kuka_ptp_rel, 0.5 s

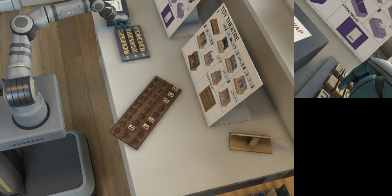R joints -88 76 -85 79 67 52 15, 510 346 54, 0 0 -100, 100 -4 0, 14, tips 12 21 104, 13 58 105, 6 36 59. Torso joints 402. Base. Camera 290 -796 1255, 16 52 -84, 97 -26 3

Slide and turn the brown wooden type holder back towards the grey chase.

PTP_REL {A1 10.34, A2 0.75, A3 -1.47, A4 1.17, A5 -0.19, A6 1.38, A7 2.06}
GRIP(13.7)
SET_middle({middle_x -1.0, middle_y -0.7, middle_z 1.5})
